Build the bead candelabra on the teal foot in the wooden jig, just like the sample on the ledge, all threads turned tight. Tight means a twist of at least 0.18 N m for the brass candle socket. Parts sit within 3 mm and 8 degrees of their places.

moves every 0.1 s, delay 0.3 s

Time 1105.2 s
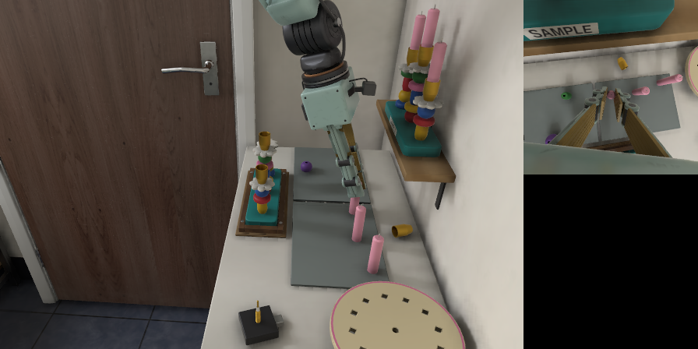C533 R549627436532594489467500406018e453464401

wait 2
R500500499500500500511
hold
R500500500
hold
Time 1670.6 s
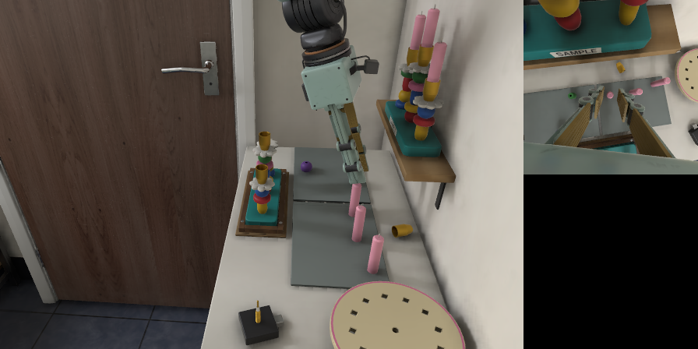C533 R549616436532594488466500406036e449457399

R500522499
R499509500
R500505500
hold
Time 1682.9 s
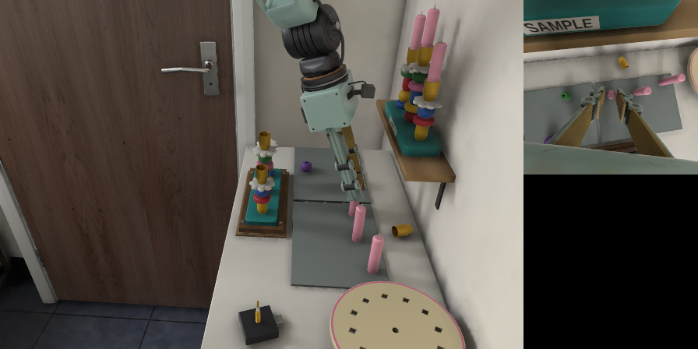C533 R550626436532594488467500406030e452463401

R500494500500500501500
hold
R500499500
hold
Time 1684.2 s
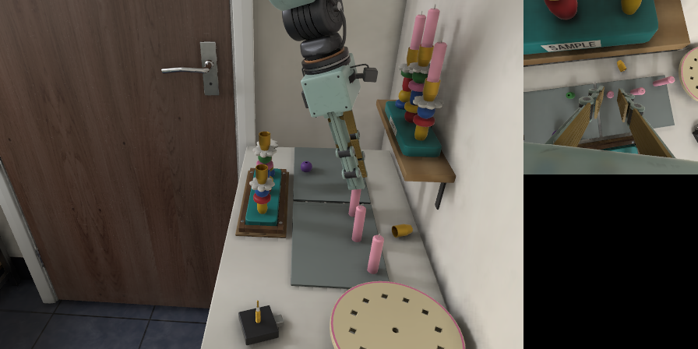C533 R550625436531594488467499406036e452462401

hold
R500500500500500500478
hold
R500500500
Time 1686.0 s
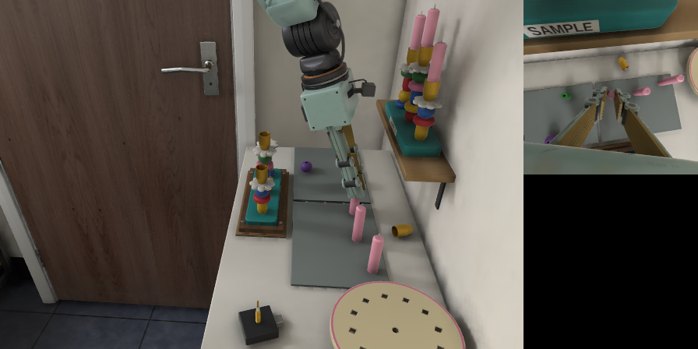C533 R549624436532594489467500406018e452462401

R500510500
R500506500
hold
hold
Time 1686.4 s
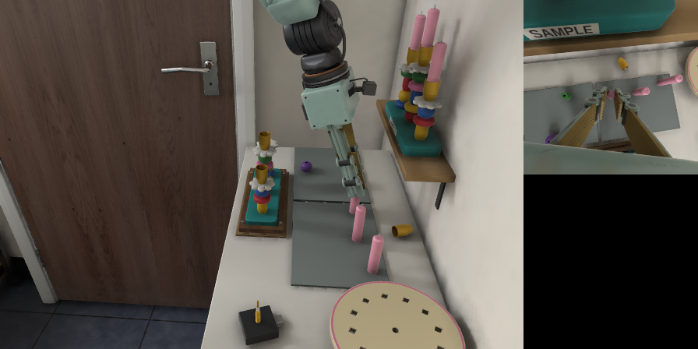C533 R550628436532594489467500406018e453464401

hold
hold
R500500500500500500511
hold
hold
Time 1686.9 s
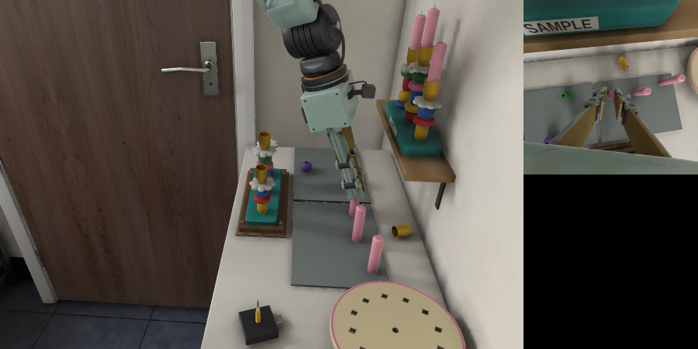C533 R550628436532594489467500406018e453464401

hold
hold
hold
hold
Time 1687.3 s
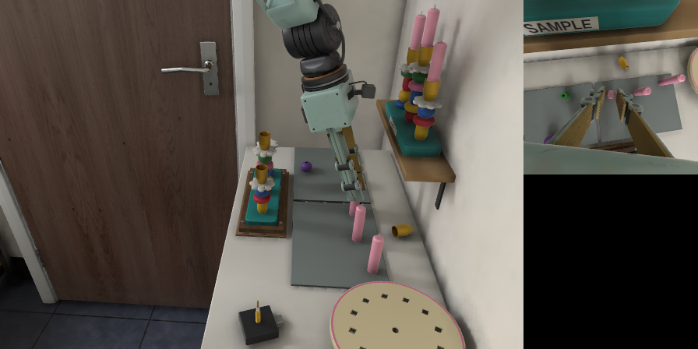C533 R550628436532594489467500406030e453464401

hold
hold
hold
hold
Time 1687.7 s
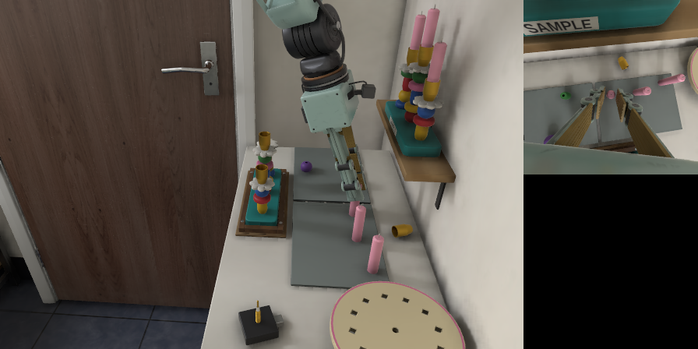C533 R550628436532594489467500406030e453464401

hold
R500483500
R499468500500500500506
R499467500
R500481500
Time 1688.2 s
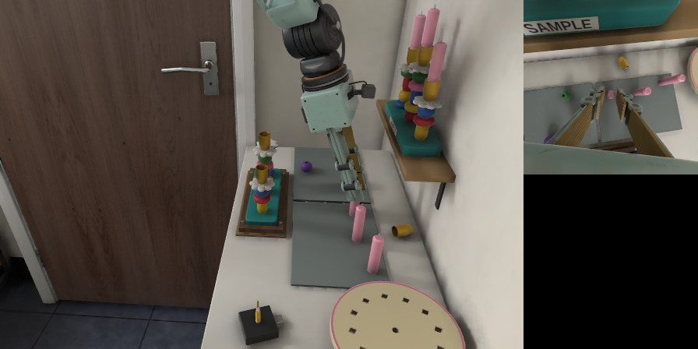C533 R550624436532594489467500406030e452462401

R500493500
hold
hold
hold
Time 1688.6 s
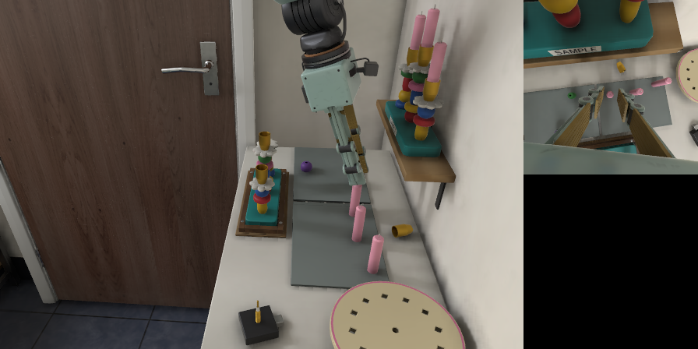C533 R549616436532594489467500406036e449456399

hold
hold
R501515500
R501530500
R501533500
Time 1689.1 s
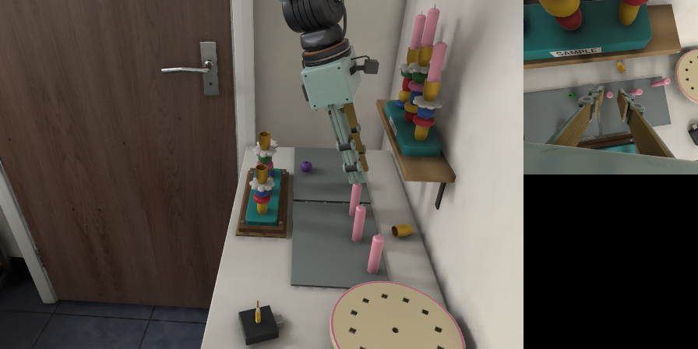C533 R549616436532594489467500406036e449456399

R500522500
R500510500
R500505500
hold
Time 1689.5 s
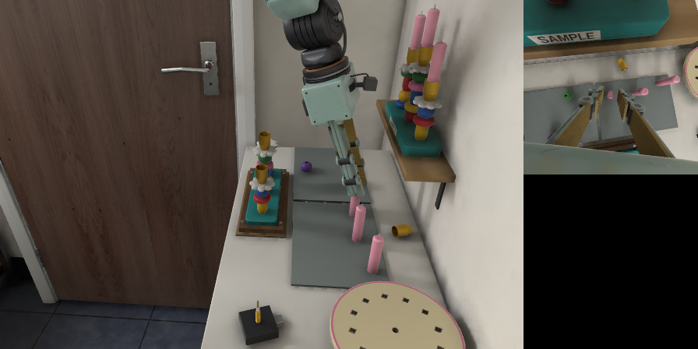C533 R550626436532594488467499406036e453463401

R500499500500500500478
hold
hold
hold
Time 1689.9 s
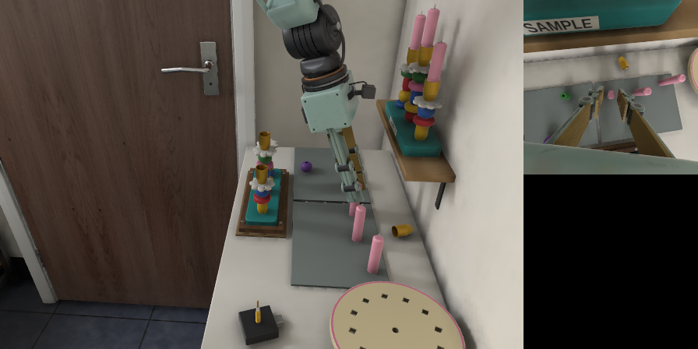C533 R550628436532594489467500406036e453464401

hold
hold
R500500500500500500493
R500500500500500500504
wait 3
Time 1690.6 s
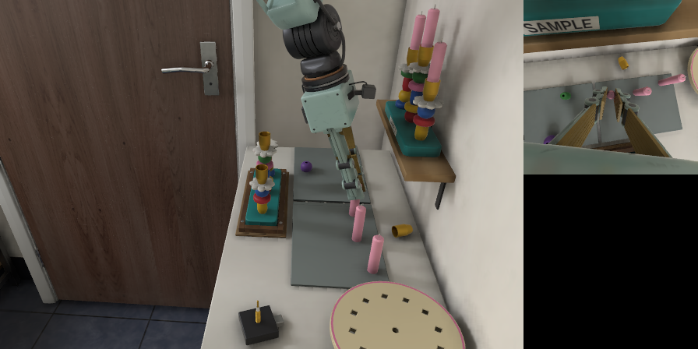C533 R550628436532594488467500406018e453464401

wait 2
R500491500
R500484500
R499490500
R500504500
R500512500
R500510500
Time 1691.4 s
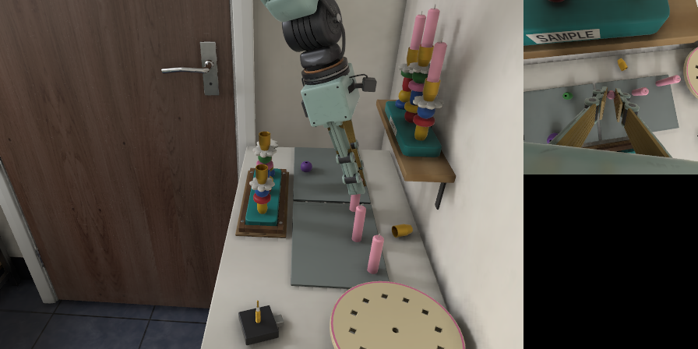C533 R549624436532594489467500406018e452461400

R500506500
hold
hold
R500500500
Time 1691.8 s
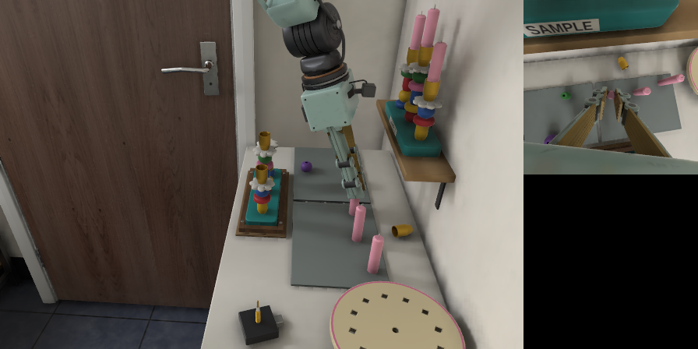C533 R550628436532594488467499406018e453464401

R500501500500500500511
hold
hold
hold
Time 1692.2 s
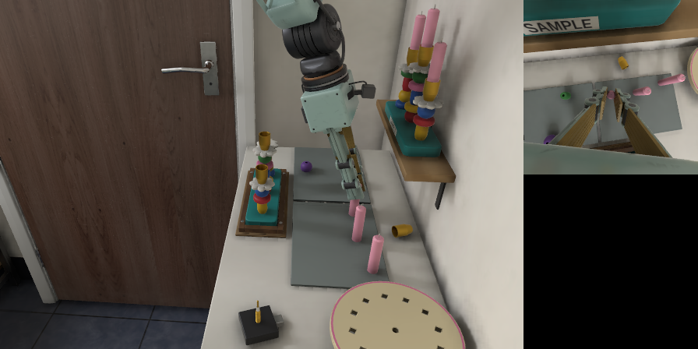C533 R550628436532594489467500406018e453464401

hold
hold
hold
hold
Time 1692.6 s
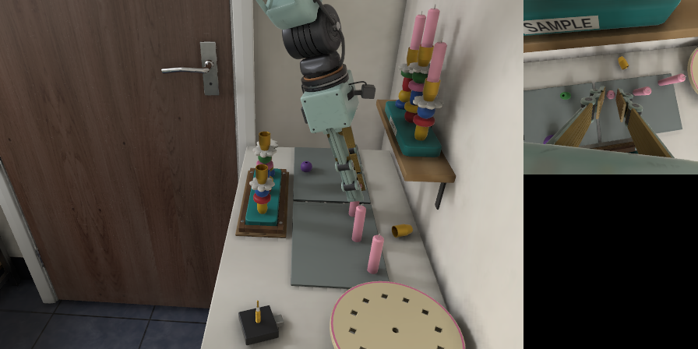C533 R550628436532594489467500406030e453464401

hold
hold
hold
hold
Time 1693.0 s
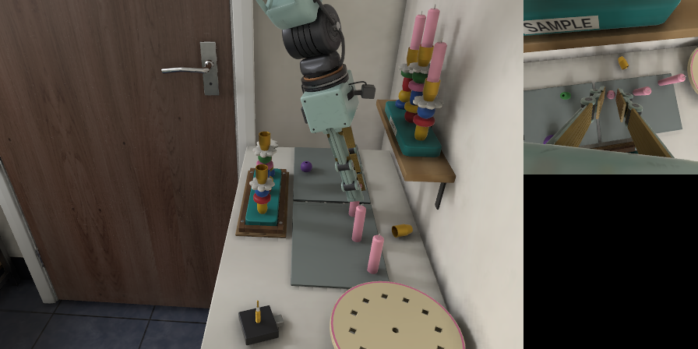C533 R550628436532594489467500406030e453464401

hold
R500483500
R500468500500500500506
R499466500
R500480500
R500492500
hold
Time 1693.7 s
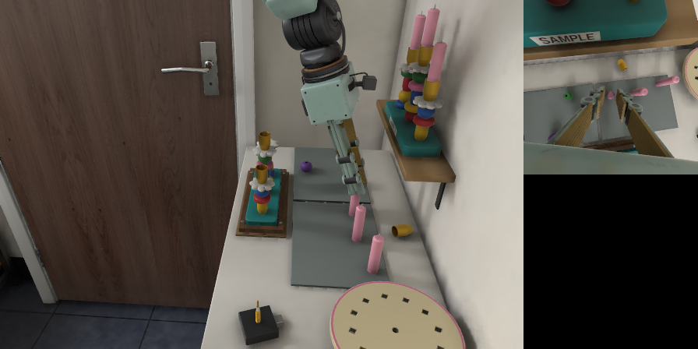C533 R549619436533594489467500406030e449458399

hold
hold
hold
hold
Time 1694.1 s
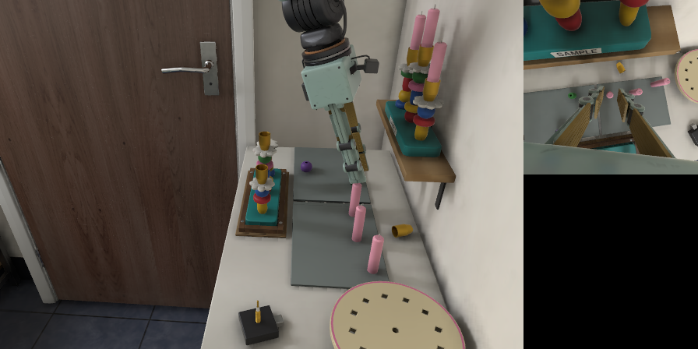C533 R549616436532594489467500406036e449456399

R500516500
R500530500
R501533500
R500522500
R500510500
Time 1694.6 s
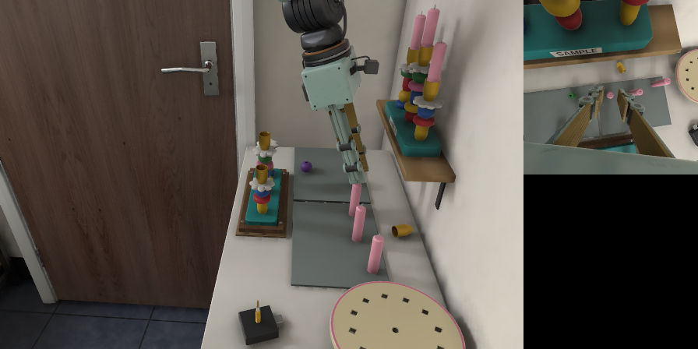C533 R549620436532594489467500406036e451460400

hold
hold
R500499500501500500478
hold
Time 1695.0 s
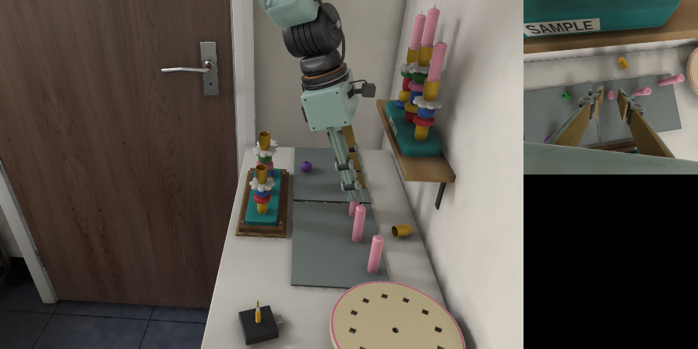C533 R550628436532594488467499406036e453464401

hold
hold
hold
hold
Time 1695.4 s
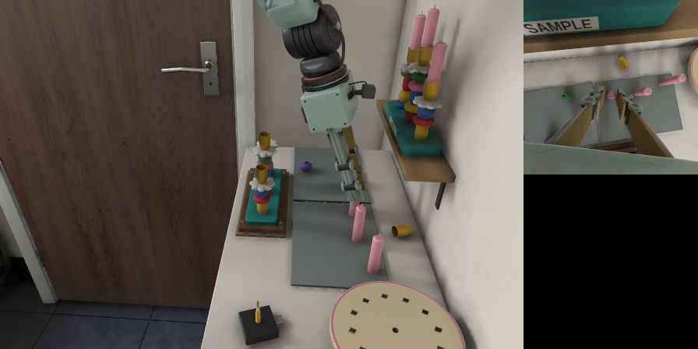C533 R550628436532594489467500406019e453464401

R500500500500500500493
R500500500500500500504
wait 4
R500491500
R500484500
R499490500
R500504500
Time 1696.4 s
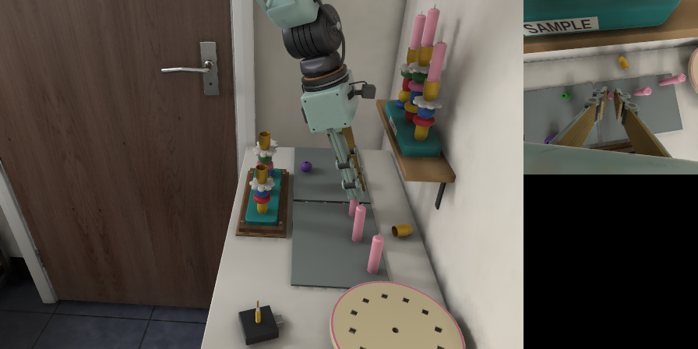C533 R550626436532594489467501406018e452463401

R501512500
R500510500
R500506500
hold
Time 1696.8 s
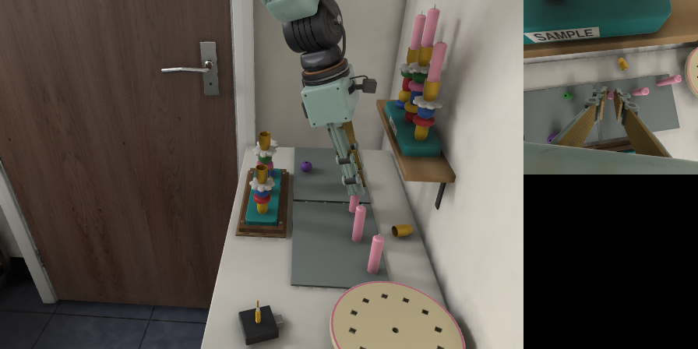C533 R550626436532594489467500406018e452463401

hold
hold
R500501500500500500511
hold
R500500500
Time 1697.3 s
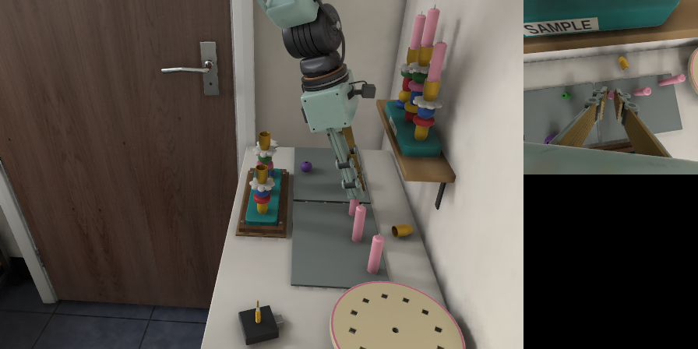C533 R550628436532594489467500406018e453464401

hold
hold
hold
R500483500
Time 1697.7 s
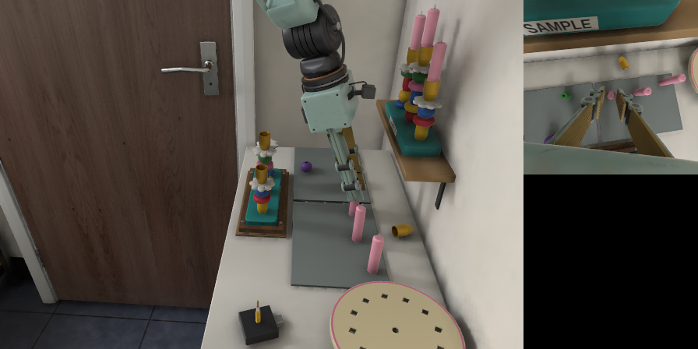C533 R550628436532594489467500406030e453464401

R500468500500500500506
R499467500
R500481500
R500493500
